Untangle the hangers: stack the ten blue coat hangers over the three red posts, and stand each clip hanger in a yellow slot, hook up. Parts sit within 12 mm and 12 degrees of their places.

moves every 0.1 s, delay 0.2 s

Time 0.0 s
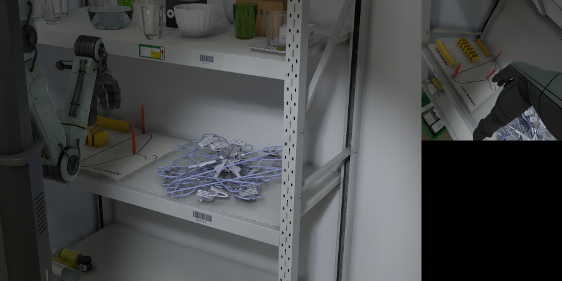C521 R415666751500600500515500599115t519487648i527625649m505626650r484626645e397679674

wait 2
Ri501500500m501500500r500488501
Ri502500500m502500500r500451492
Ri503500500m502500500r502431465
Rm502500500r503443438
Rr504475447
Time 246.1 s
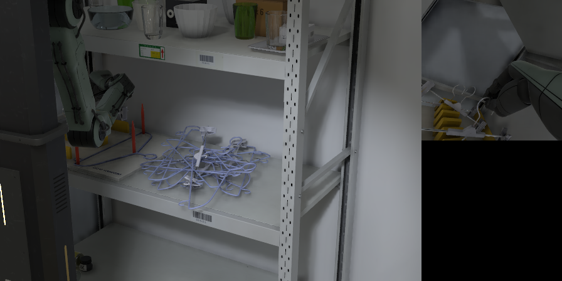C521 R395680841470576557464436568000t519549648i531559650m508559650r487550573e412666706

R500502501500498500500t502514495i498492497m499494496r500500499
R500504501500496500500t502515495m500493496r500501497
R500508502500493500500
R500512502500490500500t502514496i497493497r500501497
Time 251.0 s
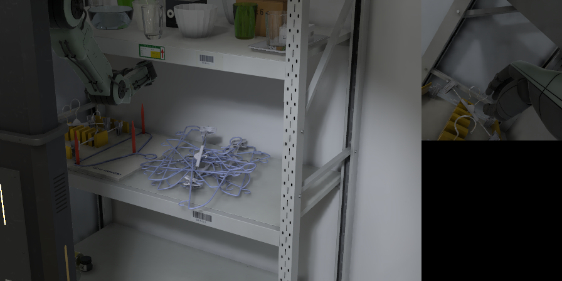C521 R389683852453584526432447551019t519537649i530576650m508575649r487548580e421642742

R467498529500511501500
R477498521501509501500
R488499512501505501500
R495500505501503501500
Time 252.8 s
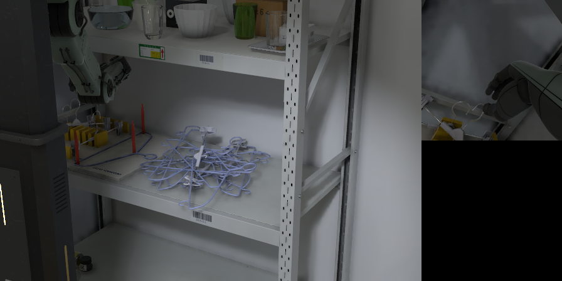C521 R374682865457584532442446562019t519537649i530576650m508575649r487548580e412648746

R500499500e500518501
Re500518501
Re500518502
Re500518502
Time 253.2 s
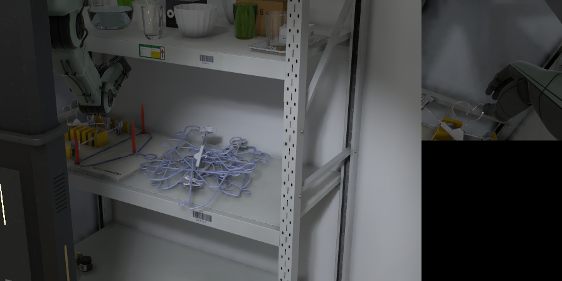C521 R374681865457584533442446562019t519537649i530576650m508575649r487548580e412656746

Re500517503
Re500516503
Re501516503
R500500500e501516503
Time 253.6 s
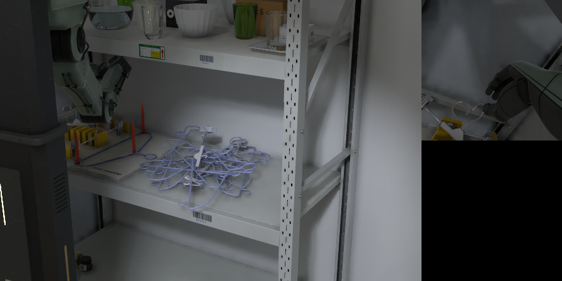C521 R374681865457584532442446562019t519537649i530576650m508575649r487548580e412664747

Re501516504
Re501516504
Re501515504
Re501514504
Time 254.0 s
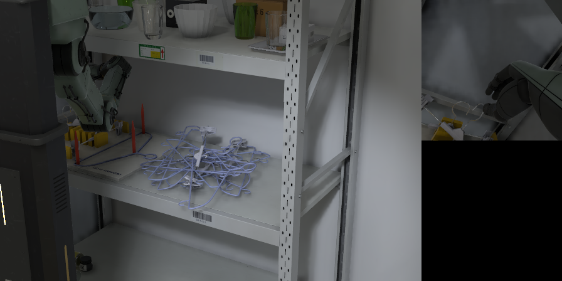C521 R374682865457584533442446562019t519537649i530576650m508575649r487548580e412671748

Re501513505
Re501511504
Re500508503
R500501500
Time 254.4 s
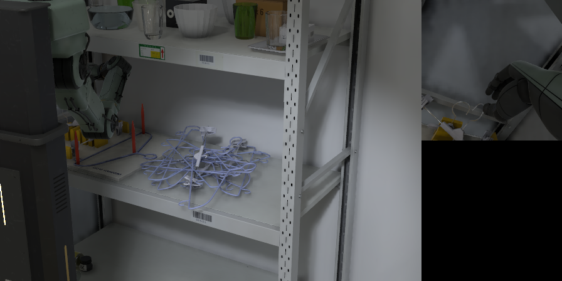C521 R374681865456584533442446562019t519537649i530576650m508575649r487548580e413677750

Re500504501
hold
hold
hold
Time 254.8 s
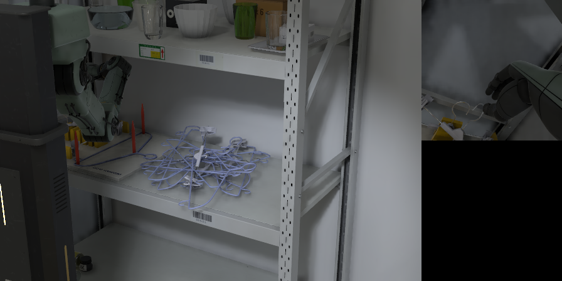C521 R374682865456584533442446562019t519537649i530576650m508575649r487548580e413679751

hold
R500500500500502500500
R499501500499505500500
R497501500497511500500
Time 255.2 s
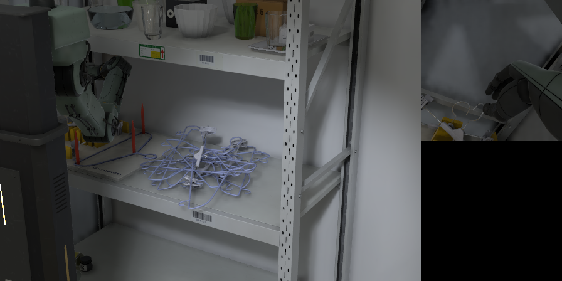C521 R374682865457584533443446562019t519537649i530576650m508575649r487548580e412679750

R496502500495517500500
R495501500494521500500
R495501500494523500500
R494501501494524500500
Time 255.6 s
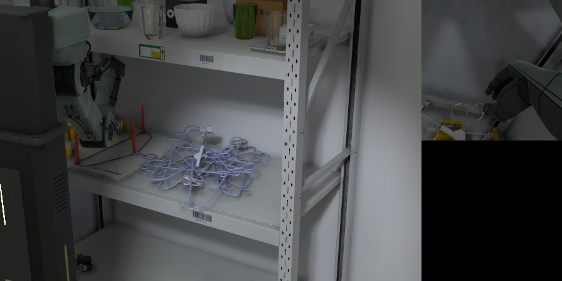C521 R374682865463586536457450575019t519537649i530576650m508575649r487548580e407685746

R494502501494525499500
R494501501494524499500
R494501501494524499500
R495500501495523499500
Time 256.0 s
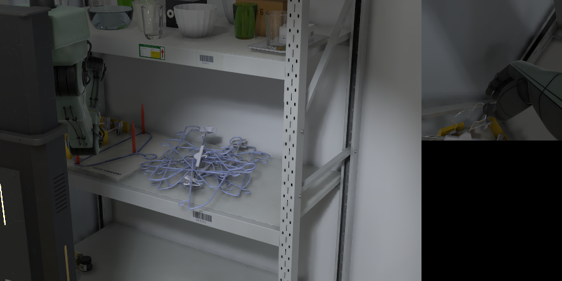C521 R372683866477589538488458590019t519537649i530576650m508575649r487548580e398688743

R495501501495521499500
R497501501496514499500
R498500501498508499500
hold
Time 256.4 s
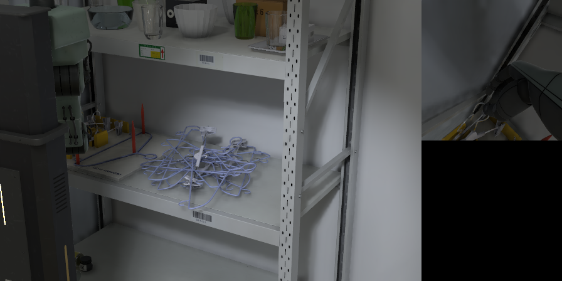C521 R370683866489592537517466592019t520537649i530576650m508575649r487548580e390685744

hold
R500500500500500500500
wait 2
R500503501
R500507502500501500500
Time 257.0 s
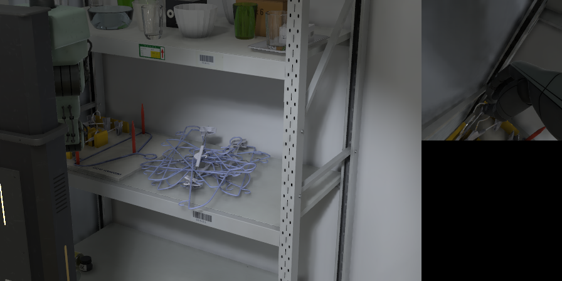C521 R370683867491593536521467592019t519537649i530576650m508575649r487548580e389685745

R499512504501502500500
R498516506501503500500
R499515505501503500500
R500510503501502500500
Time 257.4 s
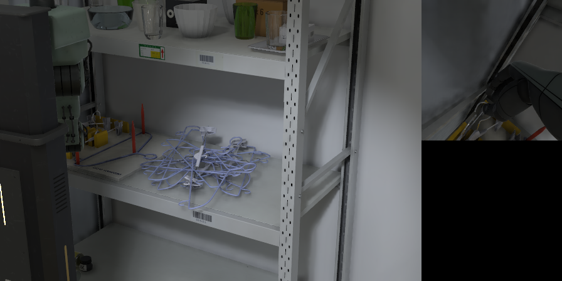C521 R370687868492593537523466591019t519537649i530576650m508575649r487548580e389685744

hold
R500501500
hold
hold
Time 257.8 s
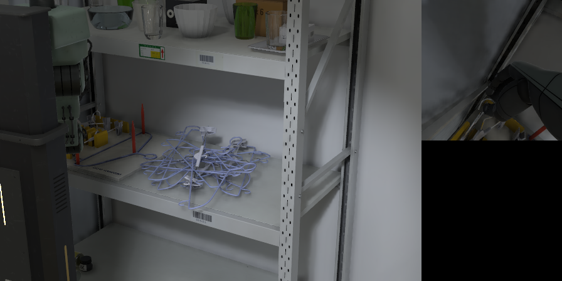C521 R370691869492592538526465590019t519537649i530576650m508575649r487548580e388686743

Rt500501500i500499500m500499500
Rt500505500i500496500m500496500
hold
Rt500504500i500495500m500496500
Rt500504500i500495500m500496500
Rt500504500i500495500m500496500
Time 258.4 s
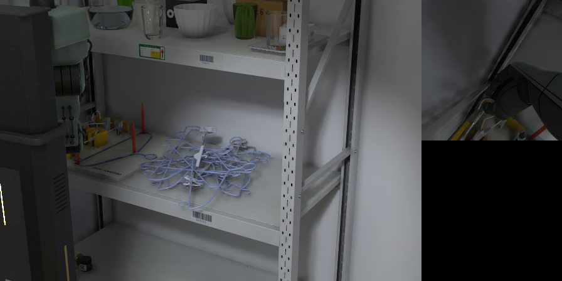C521 R370691869492592538526465590011t520541649i530572650m508572650r487548580e388686743

Rt500504500i500495500m500495500
Rt500504500i500495500m500495500
Rt500504500i500495500m500495500
Rt500501500i500499500m500499500
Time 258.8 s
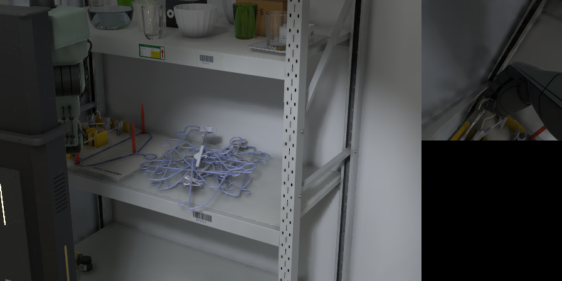C521 R370691869492592538526465590001t520546649i530566650m508566650r487548580e388686743

Rt500505498i500497499m500498499r500500499
Rt501511496i499495498m500496498r500500496
Rt501514495i498493497m499494497
Ri498493497r500500496
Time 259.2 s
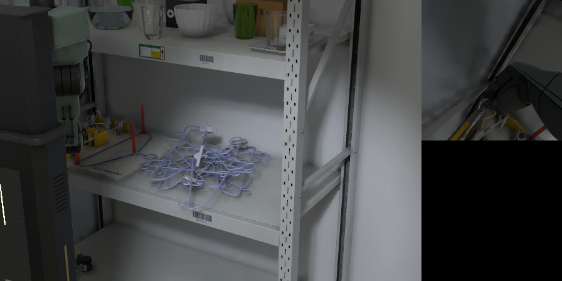C521 R370691869492592538526465590000t520549648i531564650m508563649r487548579e388686743

Rt501507498i499497499m500497499r500500497
Rt500502500i501501501m500499500r500500497
Rr500501497
Rt500503499i500499500m500498499r500501497
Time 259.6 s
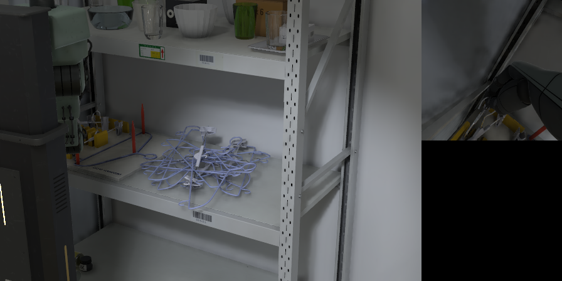C521 R370691869492592538526465590000t520552647i530560649m508562649r487548574e388686743

Rr500501497
Rt500504499m500497499r500501498
Rr500501498
Rr500502499
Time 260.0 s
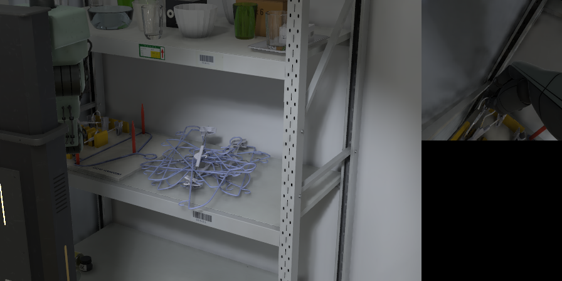C521 R370691869492592538526465590000t520551648i530561650m508562649r487550569e388686743

Ri500498499
hold
R500499500i499497499
R500497500
R500493500
R500490499t501505498
R501488496501499499500
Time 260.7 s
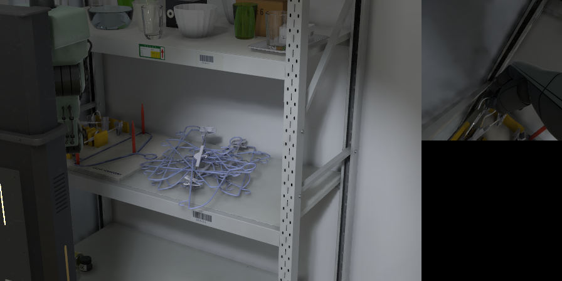C521 R370690869492592538526465590000t520551648i530561650m508562650r487552569e388685744

R501487493502498497500
R501488491502497497500
R501489489502496496500
R502491488502496496500
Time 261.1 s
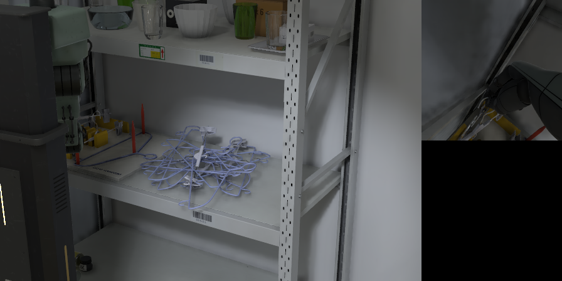C521 R370685867494592540523463590000t520551648i530561650m508562650r487552569e388686743

R502494487502496496500
R503497486503496495500t501506498m500497499r500500499
R502497485503495494500
R502498485503495495500
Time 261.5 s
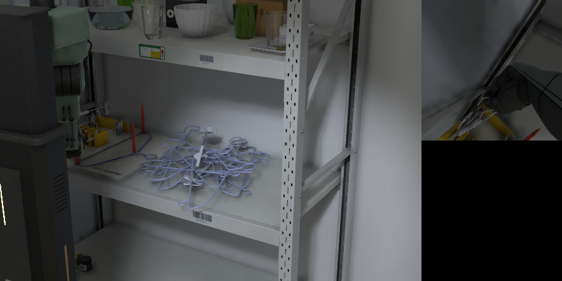C521 R371682862497590543515458590000t520551648i530561650m508562650r487552569e389690739

R502498487503495496500t501507498
R502499491501497497500i499496499m499496498
R501499495500499498500t501506498i500497499m499497498
hold
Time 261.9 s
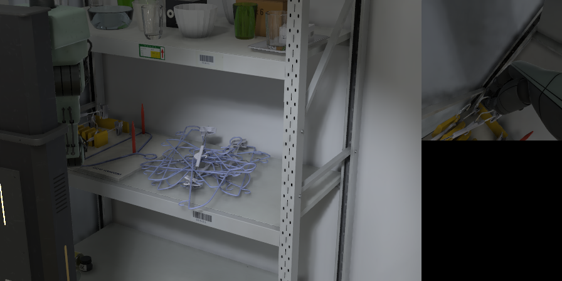C521 R372681856501588547505453588000t519551648i530561650m508561650r487552568e391695734

R500500500
Ri499497499
hold
Rr500500501
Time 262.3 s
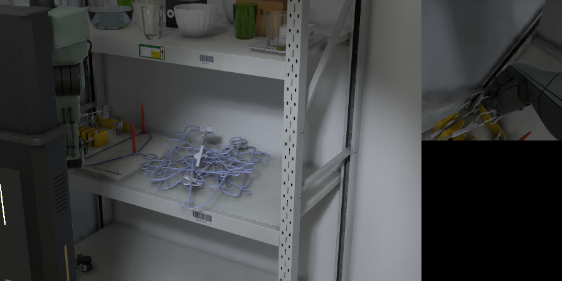C521 R372681855502588547504453588000t519551648i531561650m508561649r487552568e391695734

R500499500500499500500
R500499500500498500500
R500500500500496500500
R501500500500493500500
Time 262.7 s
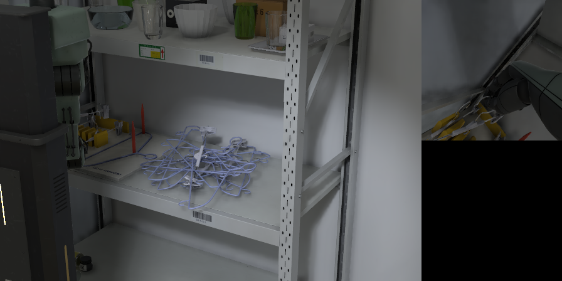C521 R372681855501588547503453588000t519551648i531561650m508561649r487552569e391695734

R501499500501491500500
R501499500501491500500
R501499500500490500500
R500499500499490501500
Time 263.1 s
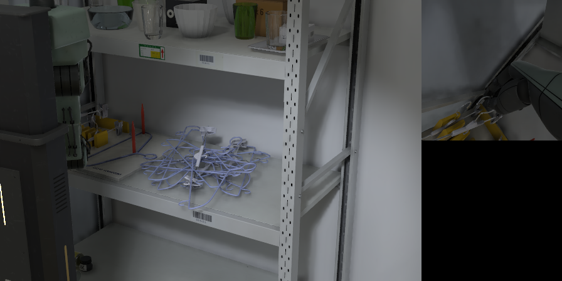C521 R372680855497588547493453588000t519551648i531561650m508561649r487552569e394695734

R500500500499491501500t501507498r500500499
R501500500500492500500t501505499
R500499500500494500500
hold
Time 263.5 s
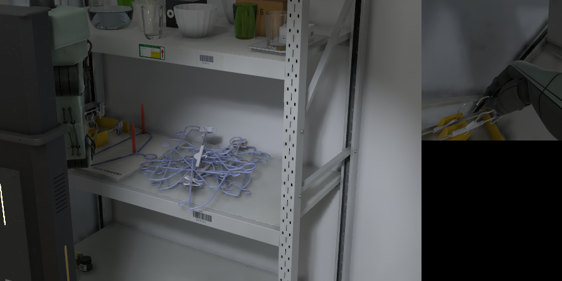C521 R372680855490588546481453586000t519551648i531561650m508561649r487552568e397695735

R500500500500499501500t501506498
Rm500497499r500500501
hold
hold
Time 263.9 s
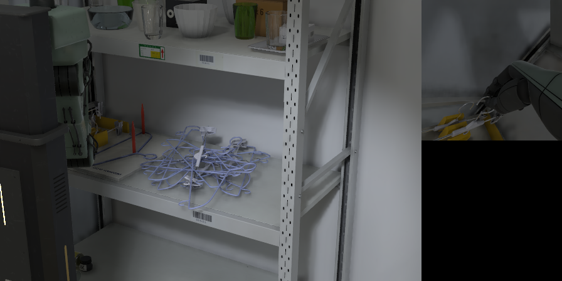C521 R372680855487588545477453585000t519551648i531561650m508561649r487552568e398694736

R498501500
R497503501
R495506503
R493509505
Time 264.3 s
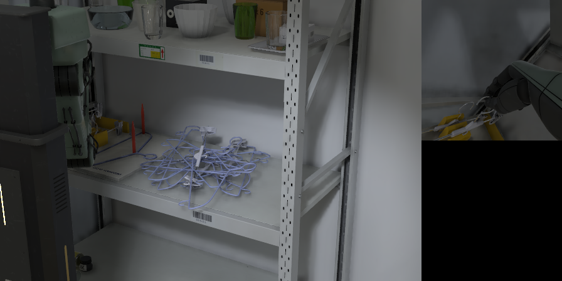C521 R371681856487588545477453585000t519551648i531561650m508561650r487552569e398694736

R493511504
R496513503
R498514501
R500515500
